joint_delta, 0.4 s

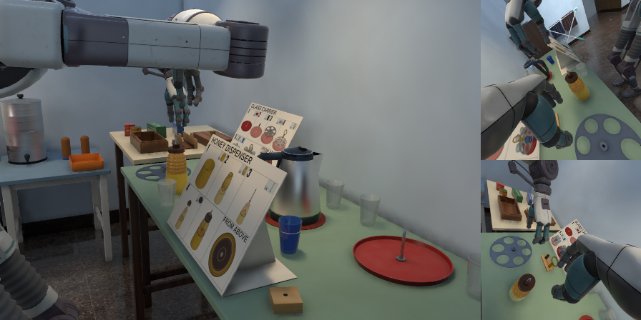R joints 107 -1 -86 106 57 -75 58, 500 365 334, 1 -1 -100, 63 78 0, 45, tips 21 26 153, 30 91 155, 6 90 155. L joints 26 102 -29 97 142 -61 -94, 490 595 230, 1 0 -100, -25 97 0, 74, tips 21 -11 153, 30 -105 155, 5 -106 155. Torso joints 497. Base. Camera 274 -1059 534, 27 92 -27, 96 -28 2

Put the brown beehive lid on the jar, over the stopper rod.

done
